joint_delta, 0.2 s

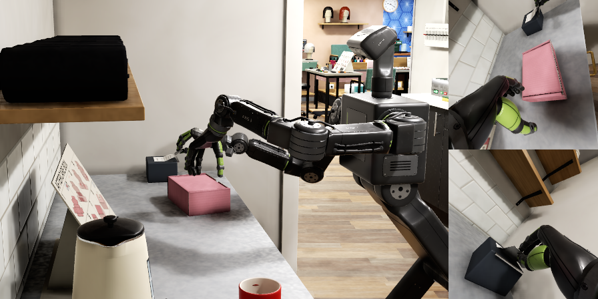R joints 9 38 13 98 19 -20 9, 589 -499 111, 79 -27 -55, 57 0 82, 0, tips 15 41 124, 21 52 125, 4 52 124, -13 47 121, -27 50 110. L joints 91 19 -78 80 81 -71 8, 555 -8 140, -1 11 -99, -61 79 9, 80, tips 15 0 124, 21 -95 126, 4 -94 125, -13 -94 122, -28 -96 107. Torso joints 399. Base. Camera 815 1769 576, -17 -97 -20, -99 17 0

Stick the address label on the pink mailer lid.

R539514485495506473503500t501511496i500493498m500497499r501500500l500500500 L500500500501500500500501t500500500m500500500r500500500l500500500 B500500500
